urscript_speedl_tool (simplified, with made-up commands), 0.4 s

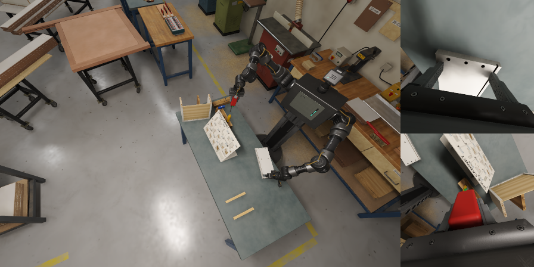R 316 1069 895, 0 100 0, -100 0 4, 42. L 707 1545 403, -2 96 30, -100 0 -7, 99. Base. Camera 1575, 3 88 48, 100 -4 0

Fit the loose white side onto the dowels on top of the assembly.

right: speedl(in_tool([0.000, 0.000, 0.000, 0.00, 0.00, 0.00]), a=5)
right: rq_move(180)
left: speedl(in_tool([-0.064, -0.006, 0.020, 0.11, 0.00, 0.36]), a=5)
left: rq_move(25)
set_base([0.000, 0.000, 0.000])
